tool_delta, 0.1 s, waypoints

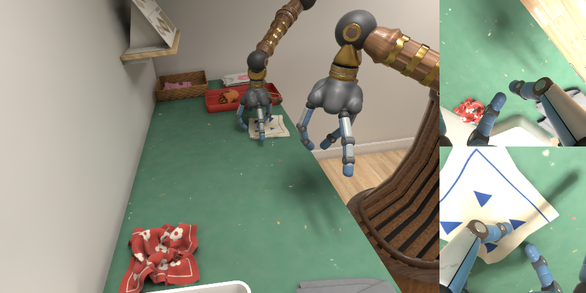R 95 615 1147, -7 100 -1, -99 -7 -9, 40, tips 0 -15 179, 140 0 161, 0 45 179, -140 0 160. L 226 426 657, -17 98 -1, 98 17 8, 15, tips 0 5 176, 139 0 161, 0 -29 179, -140 0 160. Base. Camera 644, -5 52 85, 99 10 0

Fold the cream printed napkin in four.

R500500500502500500501t500499500i499500500m500500500r500500500 L500501500500500500499t500500500i501500499m500500500r501500500 B499499500
